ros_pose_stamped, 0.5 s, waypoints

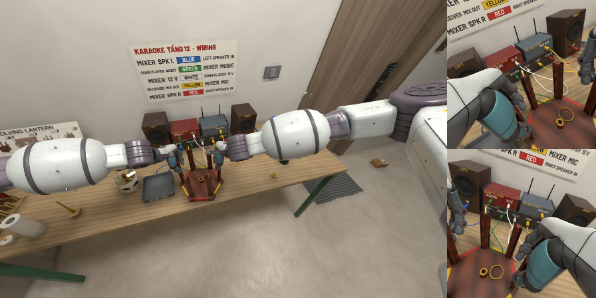R 591 31 177, -3 25 -97, 100 8 -1, 25, tips 21 33 153, 30 76 155, 6 80 155. L 578 212 173, 1 -25 -97, -100 -8 1, 26, tips 22 -33 153, 29 -79 155, 6 -80 154. Base. Head 0 45. Camera 123 0 741, 71 0 -71, 0 -100 0
right_pose: {position: {x: 0.5912, y: 0.0308, z: 0.1767}, orientation: {x: -0.674, y: -0.727, z: -0.084, w: 0.096}}
right_gripper: {position: 0.0247}
right_thumb: {thumb_x: 0.0215, thumb_y: 0.0328, thumb_z: 0.1533}
right_index: {index_x: 0.0299, index_y: 0.0757, index_z: 0.1550}
right_middle: {middle_x: 0.0061, middle_y: 0.0800, middle_z: 0.1547}
left_pose: {position: {x: 0.5781, y: 0.2119, z: 0.1726}, orientation: {x: 0.729, y: -0.673, z: 0.090, w: 0.089}}
left_gripper: {position: 0.0264}
left_thumb: {thumb_x: 0.0219, thumb_y: -0.0328, thumb_z: 0.1533}
left_index: {index_x: 0.0293, index_y: -0.0790, index_z: 0.1546}
left_middle: {middle_x: 0.0058, middle_y: -0.0802, middle_z: 0.1543}
base: {forward: 0.0000, left: 0.0000, turn_left: 0.000}
head: {pan: -0.001, tilt: 0.784}

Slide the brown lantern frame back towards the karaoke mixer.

right_pose: {position: {x: 0.5912, y: 0.0309, z: 0.1766}, orientation: {x: -0.674, y: -0.727, z: -0.084, w: 0.096}}
right_gripper: {position: 0.0131}
right_thumb: {thumb_x: 0.0212, thumb_y: 0.0393, thumb_z: 0.1524}
right_index: {index_x: 0.0299, index_y: 0.0651, index_z: 0.1546}
right_middle: {middle_x: 0.0060, middle_y: 0.0778, middle_z: 0.1538}
left_pose: {position: {x: 0.5781, y: 0.2119, z: 0.1725}, orientation: {x: 0.729, y: -0.673, z: 0.090, w: 0.089}}
left_gripper: {position: 0.0188}
left_thumb: {thumb_x: 0.0213, thumb_y: -0.0346, thumb_z: 0.1535}
left_index: {index_x: 0.0298, index_y: -0.0694, index_z: 0.1547}
left_middle: {middle_x: 0.0058, middle_y: -0.0787, middle_z: 0.1545}
base: {forward: -0.0001, left: 0.0000, turn_left: 0.000}
head: {pan: -0.002, tilt: 0.784}
